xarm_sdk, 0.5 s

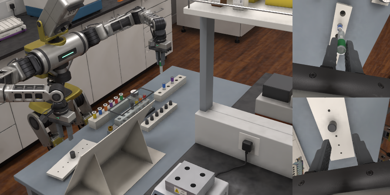R 385 -306 126, 0 0 -100, -99 -15 0, 40. L 426 333 207, 0 1 -100, -100 0 0, 15. Base. Camera 1506 -1112 1071, -55 66 -51, 79 60 -7
right.set_servo_cartesian([385.5, -306.1, 125.9, 179.8, -0.1, -81.5])
right.set_gripper_position(307)
left.set_servo_cartesian([426.2, 333.4, 207.0, 179.8, 0.3, -90.0])
left.set_gripper_position(114)
base.move(0.0, 0.0, 0.0)

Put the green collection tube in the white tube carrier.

right.set_servo_cartesian([385.5, -306.2, 126.0, 179.8, -0.1, -81.5])
left.set_servo_cartesian([425.8, 215.4, 212.1, 179.9, 0.1, -90.0])
left.set_gripper_position(76)
base.move(0.2, 0.0, 0.0)
